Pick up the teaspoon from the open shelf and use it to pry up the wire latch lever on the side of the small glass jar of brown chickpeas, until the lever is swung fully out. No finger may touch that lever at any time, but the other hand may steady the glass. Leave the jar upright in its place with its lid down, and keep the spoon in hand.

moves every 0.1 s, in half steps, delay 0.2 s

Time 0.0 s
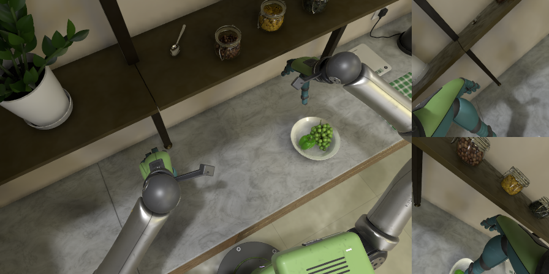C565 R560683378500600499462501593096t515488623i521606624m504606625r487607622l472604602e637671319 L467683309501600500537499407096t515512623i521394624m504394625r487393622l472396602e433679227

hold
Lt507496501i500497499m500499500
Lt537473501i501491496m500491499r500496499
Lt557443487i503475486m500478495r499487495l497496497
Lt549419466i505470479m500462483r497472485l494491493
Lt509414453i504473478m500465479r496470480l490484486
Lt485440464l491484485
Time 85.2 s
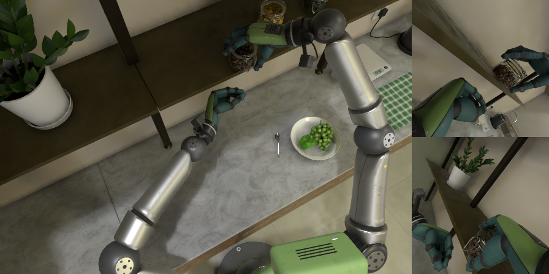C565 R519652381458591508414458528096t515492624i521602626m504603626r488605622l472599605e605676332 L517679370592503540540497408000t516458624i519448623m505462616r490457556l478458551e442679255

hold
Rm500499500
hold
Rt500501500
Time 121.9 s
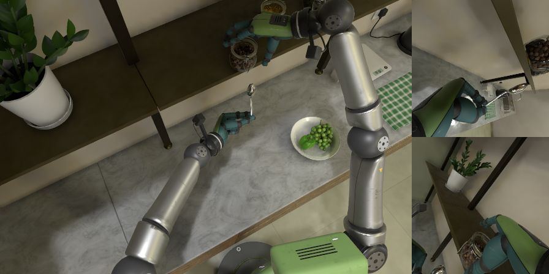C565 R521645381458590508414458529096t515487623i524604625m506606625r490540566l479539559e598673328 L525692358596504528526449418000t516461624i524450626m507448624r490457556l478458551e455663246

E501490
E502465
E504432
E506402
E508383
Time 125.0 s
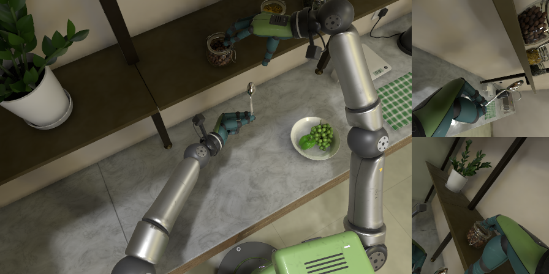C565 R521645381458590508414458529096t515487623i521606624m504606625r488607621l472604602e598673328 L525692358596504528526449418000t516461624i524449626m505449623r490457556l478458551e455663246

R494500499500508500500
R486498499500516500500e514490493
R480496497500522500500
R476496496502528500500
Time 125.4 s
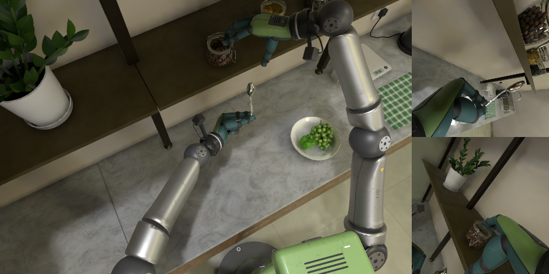C565 R519645381459590510416458534096t515487623i521606624m504606625r488607621l472604602e600672327 L525692358596504528526449418000t516461624i524449626m505448624r490457556l478458551e455663246

R472496497501532502500
R472496497501534502500
R472496497500534500500 Lt504475489
R471496499500534500500
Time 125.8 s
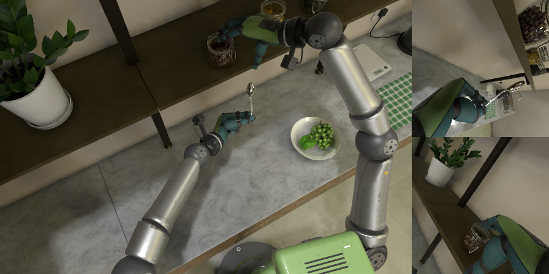C565 R514645381461590519425457550096t515487623i521606624m504606625r488607621l472604602e602670325 L525692358596504528526449418000t516461624i524449626m505448624r490457556l478458551e455663246

R470498503500534500500
R473504510500534500500
R473508516500534500500
R475510519500532500500
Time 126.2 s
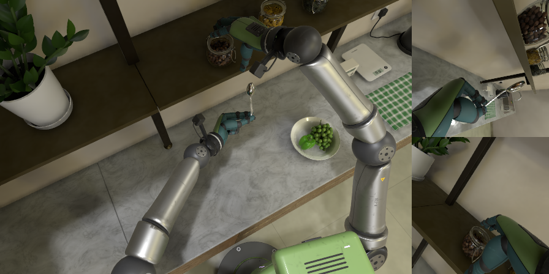C565 R508644382468590529443457570096t515487623i521606624m504606625r488607621l472604602e595665319 L525692358596504528526449418000t515461624i524449626m505448624r490457556l478458551e455663246

R477512517498530500500
R482520516499522498500e464498485
R487528513500512498500
R494526509
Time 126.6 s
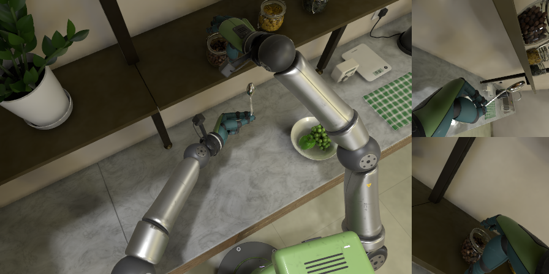C565 R503648386476591534459458581096t515487623i521606624m504606625r488607621l472604602e585665315 L525692358596504528526449418000t515461624i524449626m505448624r490457556l478458551e455663246

R499522506500502500500
hold
hold
hold
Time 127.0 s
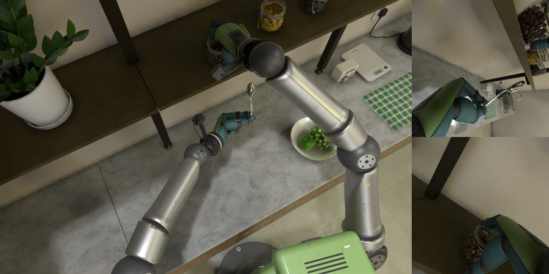C565 R502652387477591535461458582096t515487623i521606624m504606625r488607621l472604602e587665316 L525692358596504528526449418000t515461624i524449626m505448624r490457556l478458551e455663246

R498502500t500511502m500495500r500495500l500497502
R496502499
Rm500495500r499495500l500497502
Rt500505500m500495500r499495500l501496502 Lt503475489m500509495
Rt500504500m500495500r500495500
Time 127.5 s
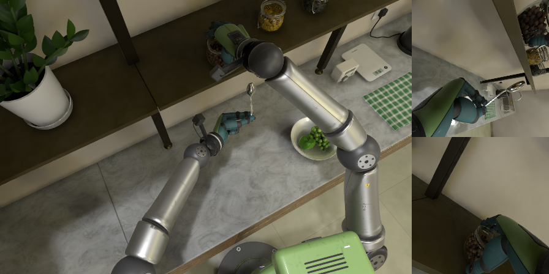C565 R502652387477591535461458582091t515498625i521606624m504601625r488602622l472601604e586665316 L525692358596504528526449418000t515461624i524449626m505448624r490457556l478458551e455663246

Rm500495500r500495500l500496502
Rt500504500m500495500r500495500l500496502
Rt500504500m500495500r500495500l500496502
Rt500505500m500495500r500495500l500496502
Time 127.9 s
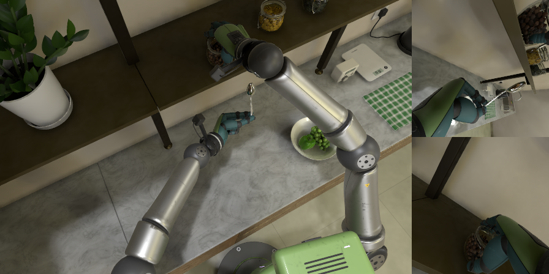C565 R502652387477591535461458582084t515502625i521606624m504595625r487595621l472596607e586665316 L525692358596504528526449418000t515461624i524449626m506448624r490457556l478458551e455663246

Rt500501500m499500500r500495500l500496502
Rt500508500i500496501m500499500r500502500l500502499
Rt500517500i499491503m500496500r500504500
Rt501524499i499489503m500494500r500503500
Rm500493500r500499500
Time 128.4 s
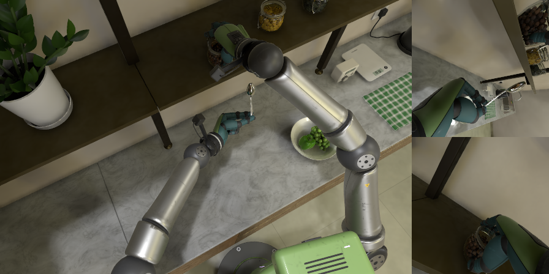C565 R502652387477591535461458582079t515505624i521603625m504593625r487593621l473592608e586665316 L525692358596504528526449418000t515461624i524449626m506448624r490457556l478458551e455663246

Rt501523498i499489503m500492500r500496500l500502499
hold
hold
R502498500500504500500r500499500
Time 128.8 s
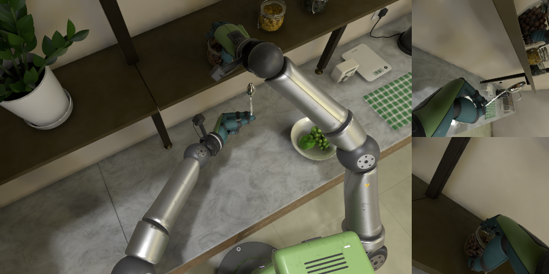C565 R502652387477591535461458582076t515507625i521603625m503593625r487594621l473593608e586665316 L525692358596504528526449418000t515461624i524449626m506448624r490457556l478458551e455663246

R504498499500508500500
R509496498502514500500
R515494496502520500500
R520494494500526500500
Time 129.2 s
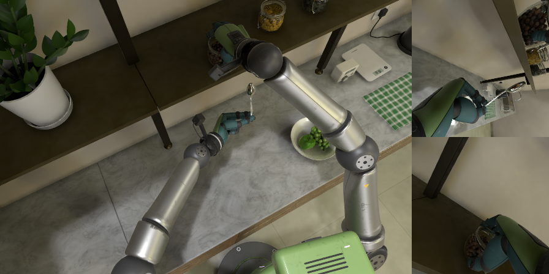C565 R502652387478591536464459584076t516507625i521603625m503592625r487593621l473592608e585664315 L525692358596504528526449418000t515461624i524449626m506448624r490457556l478458551e455663246

R522494493500530500500
R522494493500534500500
R522496495500532500500
R522498495500532500500
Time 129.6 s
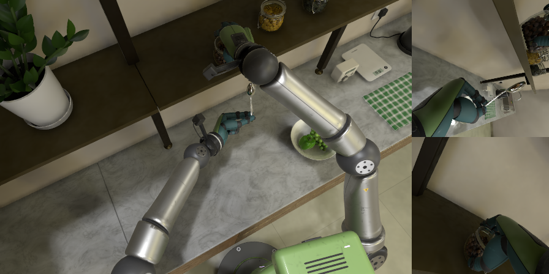C565 R507651386486591540482458589076t516507625i521603625m503592626r487593621l473592608e583662311 L525692358596504528526449418000t515461624i524449626m506448624r490457556l478458551e455663246

R522500495500532498500
R520502494500528498500e476506496
R517504496500524500500e483510504
R513506499500518500500e486508505
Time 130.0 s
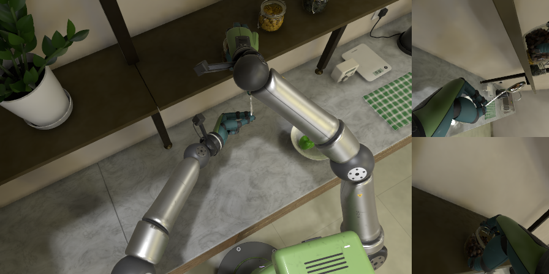C565 R512651385496591542504458591076t516507625i521603625m503592626r487593621l473592608e578663308 L525692358596504528526449418000t515461624i524449626m506448624r490457556l478458551e455663246

R507502498500510498500t499523497m501492499e491506502
R502502499500504498500
hold
hold
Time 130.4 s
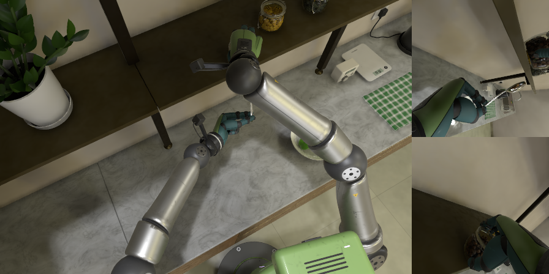C565 R515652385501591542514458590076t515507625i521603625m503592625r487593621l473592608e576664309 L525692358596504528526449418000t515461624i524449626m506448624r490457556l478458551e455663246

hold
Rt500517499i500492502m501494500l499501500
Rt500506500i500497501m500498500l500501500
Rt500499500i500501500m500501500r500501500
Rt500499500i500501500m500501500r500502500
Rt500499500i500501500m500502500r500503500l500502499
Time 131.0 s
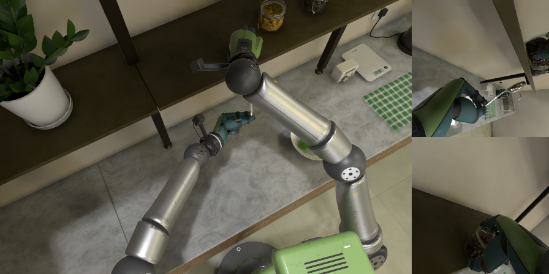C565 R515652385501591542515458590080t515504624i521604625m503594625r487594621l473592608e576664309 L525692358596504528526449418000t515461624i524449626m506448624r490457556l478458551e455663246

Rt500498500m500502500r500503500l500503499
Rt500493500m500506500r500505500l500507497
Rt500485499i499501500m500510500r500507500l499510495
Rt500486498i499502499m500510500r501507500l499508496
Rr501506500l499506497
Ri500501500m501502500r500504500
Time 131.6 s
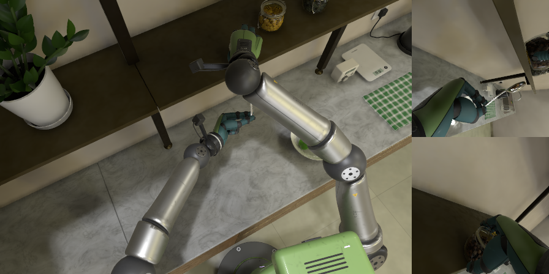C565 R515652385501591542514458590096t515493624i521605625m503602625r487602621l473599605e576664309 L525692358596504528526449418000t515461624i524449626m506448624r490457556l478458551e455663246

Rt500499500
Rr500501500
hold
hold
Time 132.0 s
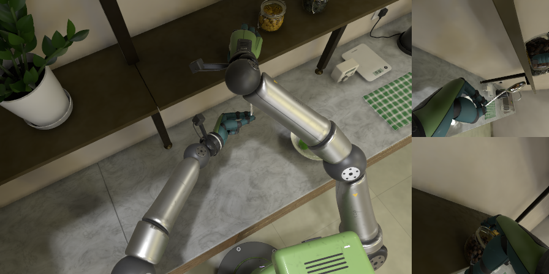C565 R515652385501591542514458590096t515488623i521606624m504606625r487607621l472604602e576664309 L525692358596504528526449418000t515461624i524449626m506448624r490457556l478458551e455663246

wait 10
R500492498
R503484495500498500500
R505474489500492500500e502500500
R508466485500484500500e513498505
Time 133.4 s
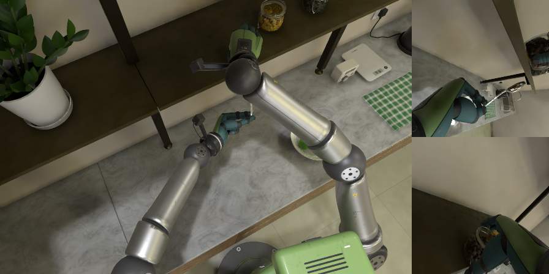C565 R515651385501591542514458590096t515488623i521606624m504606625r488607621l472604602e576664309 L525692358596504528526449418000t515461624i524449626m506448624r490457556l478458551e455663246

R510476486500476500500e541494516
R510488484500468500500
R510494486500464500500
R510494486500464500500
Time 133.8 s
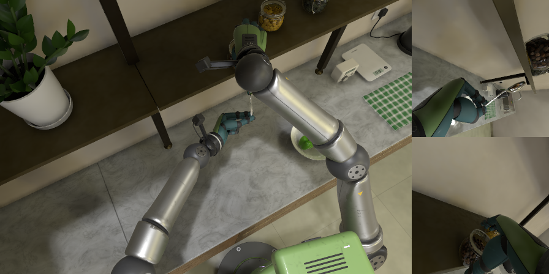C565 R516645382495591542501458591096t515488623i521606624m504606625r488607621l472604602e584663312 L525692358596504528526449418000t515461624i524449626m506448624r490457556l478458551e455663246

R509496488498464500500
R510498492498464500500
R511500498500464502500
R510500500500462502500
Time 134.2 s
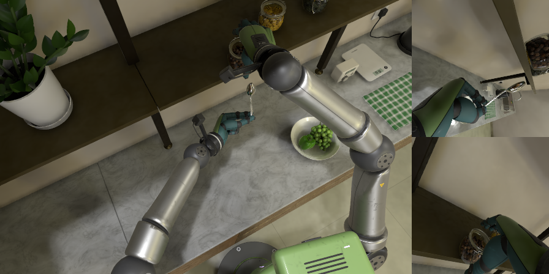C565 R518644379484591539476458588096t515488623i521606624m504606625r488607621l472604602e597663317 L525692358596504528526449418000t515461624i524449626m506448624r490457556l478458551e455663246

R512500501500464500500e540516522
R512502501500464500500
R510500502500464500500
R509500506500464500500
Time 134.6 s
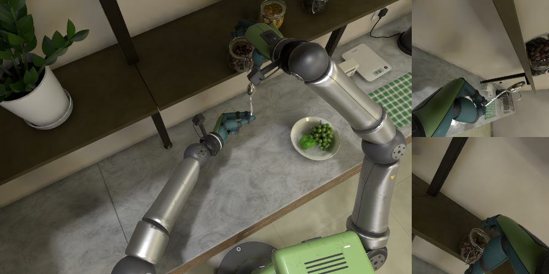C565 R520644378474591533453458578096t515488623i521606624m504606625r488607621l472604602e606667323 L525692358596504528526449418000t515461624i524449626m506448624r490457556l478458551e455663246

R506500508500464500500
R506500508500464502500
R506500508498464501500
R504502509500464500500
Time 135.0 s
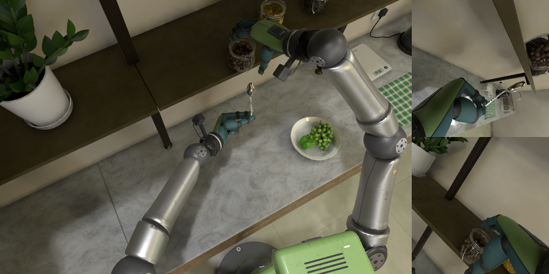C565 R521644379465591525433458562096t515488623i521606624m504606625r488607621l472604602e608672328 L525692358596504528526449418000t515461624i524449626m506448624r490457556l478458551e455663246

R498506510500464500500 L499498504502500500500
R496508509500464500500 L497496512506500501500
R493508511500466500500 L495494519508500502500
R493510511500466502500 L494492523510500502500
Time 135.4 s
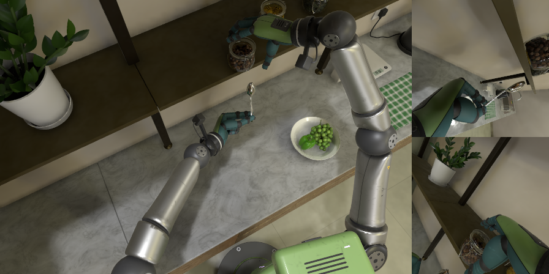C565 R522645380460590515421458544096t515488623i521606624m504606625r488607621l472604602e604675330 L525692359596504528526450418000t515461624i524449626m506448624r490457556l478458551e455663246

R490518508500472500500 L494490525510500502500
R490528506500480498500 L496490526510500502500
R493526502500488498500 L497494520508500502500
R497520503 L497496514506500501500
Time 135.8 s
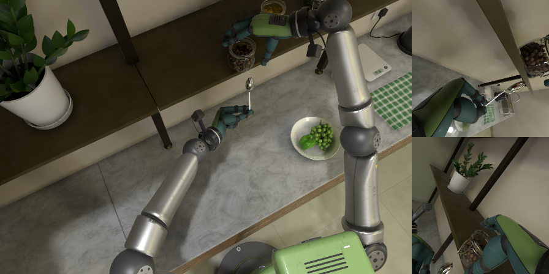C565 R519648382457590504412457521096t515488623i521606624m504606625r488607621l472604602e593677331 L523690364596504529527457414000t515461624i524449626m506448624r490457556l478458551e454666251

R498510500 L498498508
L500498502
hold
hold
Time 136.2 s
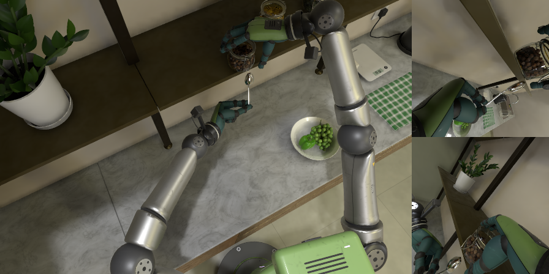C565 R519652382457590502411458518096t515488623i521606624m504606625r488607621l472604602e595679333 L523689367596504529528460413000t515461624i524449626m506448624r490457556l478458551e453667253

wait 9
Lt504475489i498507497
hold
hold
hold
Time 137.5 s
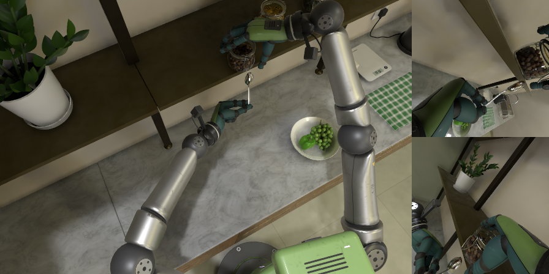C565 R519652382457590502411458518096t515488623i521606624m504606625r488607621l472604602e595679333 L523689367596504529528460413000t515461624i524449626m506448624r490457556l478458551e453667253

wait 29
L500500502504500501500
L499500506508498500500e491510504
L498500510515496497500e474528512
L497500514521496497500e453552524
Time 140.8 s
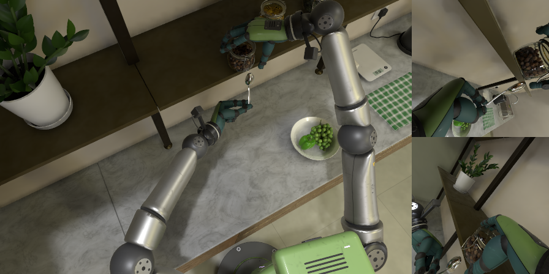C565 R519652382457590502411458518096t515488623i521606624m504606625r488607621l472604602e595679333 L523689367596503529528463412000t515461624i524449626m506448624r490457556l478458551e452668254

L492498515521496497500
L492494515521496499500
L495488511516496500500
L496488509510498500500
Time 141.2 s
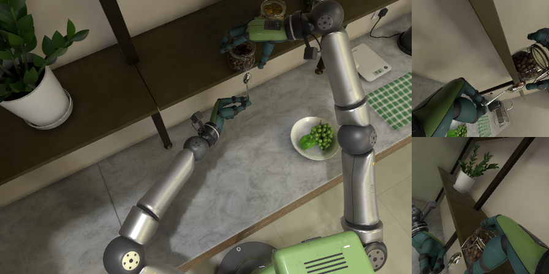C565 R519652382457590503411458518096t515488623i521606624m504606625r488607621l472604602e595679333 L522688371595497532531477408000t515461624i524449626m506448624r490457556l478458551e443680259

R500500500 L497494505
hold
L500500500
hold
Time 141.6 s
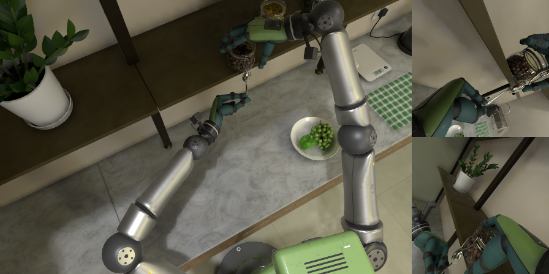C565 R519652382457590502411458518096t515488623i521606624m504606625r488607621l472604602e595679333 L521687372594496533532481407000t515461624i524449626m506448624r490457556l478458551e441683261

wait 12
L499496504502500500500
L499492506506500501500
L498490510507500504500
L495486511509500504500
L497484512512500503500
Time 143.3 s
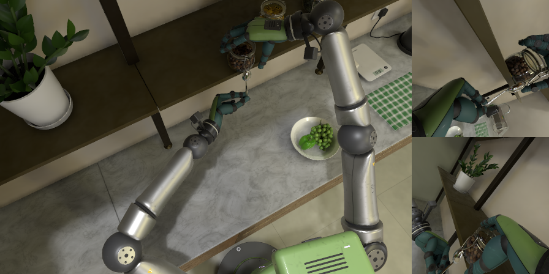C565 R519652382457590502411458518096t515488623i521606624m504606625r488607621l472604602e595679333 L521686373594496533532483407000t515461624i524449626m506448624r490457556l478458551e441684262

L495486513514500503500
L495488511512500503500
L497490505506500501500
L500494502
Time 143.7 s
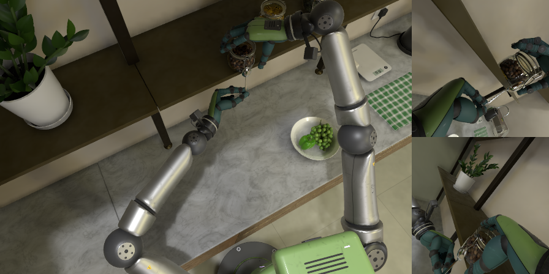C565 R519652382457590502411458518096t515488623i521606624m504606625r488607621l472604602e595679333 L520683375595496532532492406000t515461624i524449626m506448624r490457556l478458551e440687264

hold
hold
hold
hold
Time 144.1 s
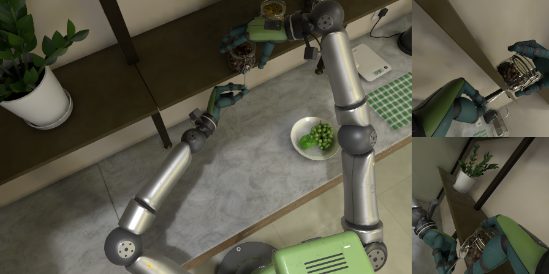C565 R519652382457590502411458518096t515488623i521606624m504606625r488607621l472604602e595679333 L520682376595496532532494405000t515461624i524449626m506448624r490457556l478458551e440688265

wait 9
L500500498498500500500
L501500494494500499500
L505498489490500498500
L508498483484500496500
L509498481483500494500
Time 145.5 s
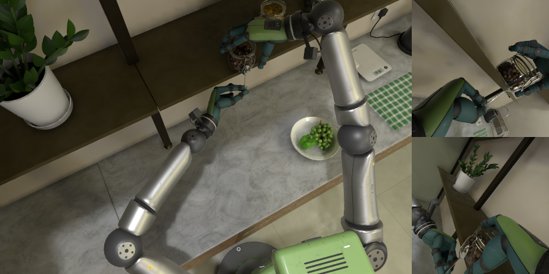C565 R519652382457590502411458518096t515488623i521606624m504606625r488607621l472604602e595679333 L520682375594496533532490406000t515461624i524449626m506448624r490457556l478458551e441685263

L506498483483500494500
L503498488486500497500
L502498492492500498500
L501500496496500499500
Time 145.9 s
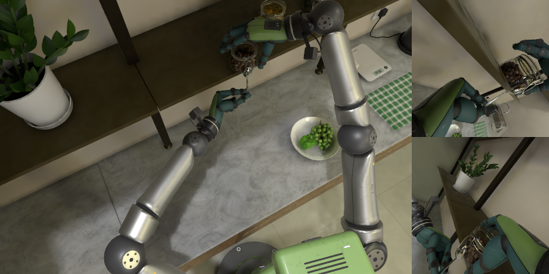C565 R519652382457590502411458518096t515488623i521606624m504606625r488607621l472604602e595679333 L521681372594496533531478408000t515461624i524449626m506448624r490457556l478458551e446675257

hold
hold
hold
hold
hold
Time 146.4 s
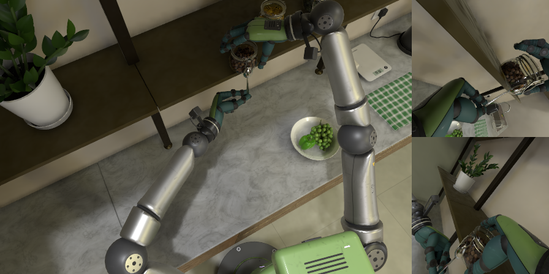C565 R519652382457590502411458518096t515488623i521606624m504606625r488607621l472604602e595679333 L521681371594496533531476408000t515461624i524449626m506448624r490457556l478458551e447674257

Lm499511494
hold
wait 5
L500500498496500499500
L503498497493500496500
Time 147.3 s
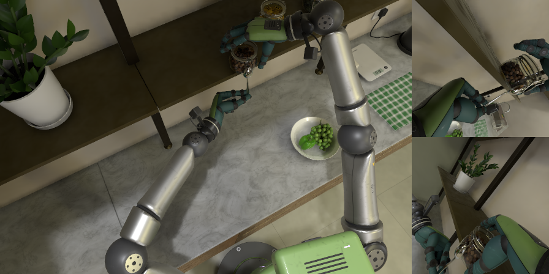C565 R519652382457590502411458518096t515488623i521606624m504606625r488607621l472604602e595679333 L521681371594496533531476408000t514461624i524450626m505448624r490457556l478458551e447674257

L505498495489500495500
L504498493485500494500
L504498491485500494500
L502496490485500494500e542460479
